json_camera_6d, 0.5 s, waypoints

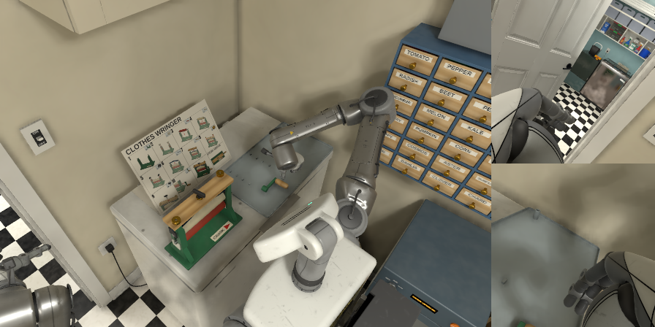R 168 36 1373, -12 61 78, 64 -56 53, 37, tips 14 24 134, 25 77 136, 7 77 135, -11 44 71. L -552 205 826, 0 -35 93, 100 -6 -3, 104, tips 9 10 133, 25 -112 135, 6 -113 135, -11 -113 131. Base. Camera 1124, 1 -68 -73
{"right": {"position": [0.168, 0.036, 1.373], "rotation": [-0.761, -0.562, 0.325, 0.638, -0.556, 0.533], "gripper": 0.037, "thumb": [0.014, 0.024, 0.134], "index": [0.025, 0.077, 0.136], "middle": [0.007, 0.077, 0.135], "ring": [-0.011, 0.044, 0.071]}, "left": {"position": [-0.552, 0.205, 0.826], "rotation": [-0.066, -0.933, -0.354, 0.998, -0.060, -0.027], "gripper": 0.104, "thumb": [0.009, 0.010, 0.133], "index": [0.025, -0.112, 0.135], "middle": [0.006, -0.113, 0.135], "ring": [-0.011, -0.113, 0.131]}, "base": [0.000, 0.000, 0.000]}

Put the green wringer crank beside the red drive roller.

{"right": {"position": [0.158, 0.085, 1.433], "rotation": [-0.766, -0.556, 0.322, 0.632, -0.560, 0.536], "gripper": 0.037, "thumb": [0.014, 0.024, 0.135], "index": [0.025, 0.077, 0.136], "middle": [0.007, 0.077, 0.136], "ring": [-0.011, 0.044, 0.071]}, "left": {"position": [-0.552, 0.205, 0.826], "rotation": [-0.066, -0.933, -0.354, 0.998, -0.060, -0.027], "gripper": 0.104, "thumb": [0.009, 0.010, 0.133], "index": [0.025, -0.112, 0.135], "middle": [0.006, -0.113, 0.135], "ring": [-0.011, -0.113, 0.131]}, "base": [0.000, 0.000, 0.000]}
